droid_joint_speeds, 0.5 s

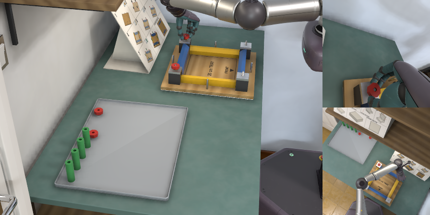R joints -29 88 -84 60 49 91 98, 611 -104 893, 1 0 -100, -61 -79 -1, 23, tips 14 28 124, 24 66 125, 6 66 125, -10 43 56, -22 42 51. Torso joints 696. Base. Camera 414 1660 1755, 14 -81 -57, -99 -17 0

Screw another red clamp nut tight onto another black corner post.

[0.23, -0.03, 0.10, -0.29, 0.09, 0.32, 0.58, 0.92, 0.000, 0.000, 0.000, 0.000, 0.000, 0.000, 0.000, 0.000, 0.000, 0.000, 0.000, 0.000, 0.000, 0.000, 0.000, 0.000, 0.000, 0.000, 0.000]
